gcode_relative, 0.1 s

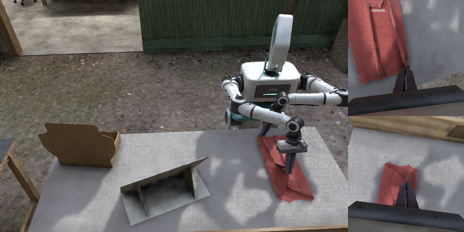R 638 -36 915, 29 2 -96, 1 -100 -2, 3. L 318 -69 851, 9 -26 -96, -2 -97 26, 4. Base. Camera 1473 -596 2045, -75 0 -66, 2 100 -2

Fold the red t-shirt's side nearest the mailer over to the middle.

T1 G91 G1 X0.0 Y8.5 Z-3.8 A0.0 B0.0 C0.0 S3.5
T2 G91 G1 X0.0 Y3.0 Z-0.7 A-0.8 B-0.3 C0.0 S3.7
